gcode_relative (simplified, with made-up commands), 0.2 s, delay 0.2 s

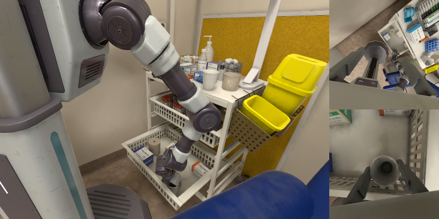R 241 -336 327, 39 -18 -90, -43 -90 0, 67. L 499 -54 1145, 0 0 -100, 0 -100 0, 104. Camera -340 -365 1064, 88 13 -46, 16 -99 2

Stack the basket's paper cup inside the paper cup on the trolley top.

T1 G91 G1 X-0.7 Y-7.9 Z43.9 A0.2 B0.3 C2.8 S66.2
